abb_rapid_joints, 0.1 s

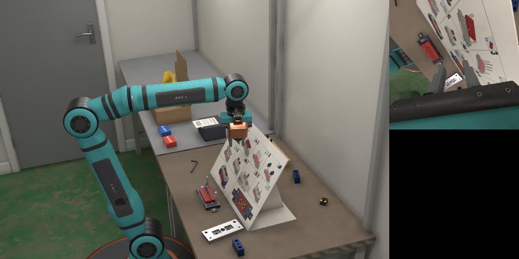R joints -6 -20 109 0 91 95, 441 42 244, 0 0 -100, 100 2 0, 36. Base. Camera 360 -1512 1108, -4 89 -46, 100 1 -6
MoveAbsJ [-6.4,-20.5,109.4,-0.2,91.1,95.4], vmax, fine, tool0;
g_MoveTo 35.6;
Set_base [0.0,0.0,0.0];

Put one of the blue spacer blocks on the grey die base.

MoveAbsJ [-7.9,-15.4,100.3,0.3,95.1,97.5], vmax, fine, tool0;
Set_base [0.2,-0.1,0.0];
